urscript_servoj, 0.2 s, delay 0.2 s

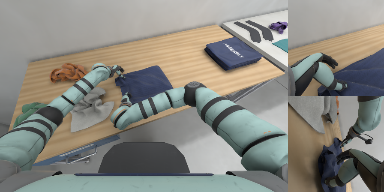R joints 71 7 -93 96 54 -125 119, 408 70 836, 37 -39 -84, 88 44 18, 51, tips 13 7 104, 18 71 105, 3 71 105. L joints 42 34 -36 79 49 -53 82, 623 142 837, 14 -56 -81, -96 -28 4, 51, tips 13 -7 104, 18 -71 106, 3 -71 105. Torso joints 263. Base. Head 0 53. Camera 120 2 1375, 52 0 -86, 0 -100 0
servoj([1.2464, 0.1185, -1.6215, 1.6818, 0.9406, -2.1887, 2.0821]) # right
rq_move(92) # right
set_thumb([0.013, 0.007, 0.104]) # right
set_index([0.018, 0.071, 0.105]) # right
set_middle([0.003, 0.071, 0.105]) # right
servoj([0.7390, 0.5887, -0.6308, 1.3746, 0.8551, -0.9169, 1.4311]) # left
rq_move(93) # left
set_thumb([0.013, -0.007, 0.104]) # left
set_index([0.018, -0.071, 0.106]) # left
set_middle([0.003, -0.071, 0.105]) # left
set_torso([0.263])
set_base([0.000, 0.000, 0.0000])
set_head([0.0004, 0.9197])

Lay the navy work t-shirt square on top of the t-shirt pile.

servoj([1.2286, 0.1115, -1.6506, 1.6537, 0.9028, -2.1511, 2.0803]) # right
rq_move(91) # right
set_middle([0.003, 0.072, 0.105]) # right
servoj([0.7315, 0.5697, -0.6391, 1.3329, 0.8337, -0.8717, 1.4060]) # left
rq_move(92) # left
set_middle([0.004, -0.072, 0.105]) # left
set_base([0.000, 0.000, -0.0001])
